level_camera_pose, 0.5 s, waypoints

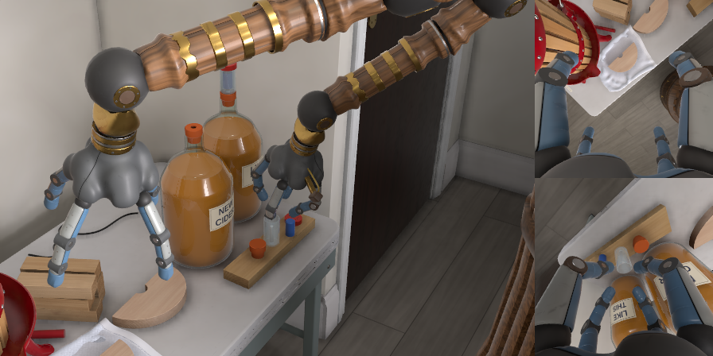R 32 934 1417, -26 94 24, -87 -33 36, 56, tips 0 -37 179, 37 0 179, 0 38 179, -38 0 179. L -239 667 922, -18 97 16, 50 -5 86, 195, tips 0 110 179, 110 0 179, 0 -110 179, -110 0 179. Camera 1084, 0 52 85, 100 -1 0
R508734604474594524413467536056t500500500i500500500m500500500r500500500 L440667481482597516550495586195t500500500i500500500m500500500r500500500

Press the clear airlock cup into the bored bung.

R505744608485599502412485545055
